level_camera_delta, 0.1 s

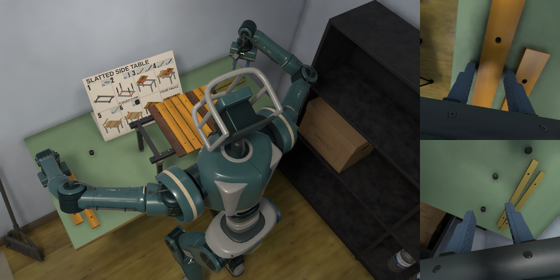R 216 1143 1224, 0 100 1, -96 0 26, 42. L -517 1401 747, 0 100 0, 83 0 56, 42. Base. Camera 1416, 6 81 59, 100 -7 0

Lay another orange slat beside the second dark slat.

L500500500500500500460 B500500500
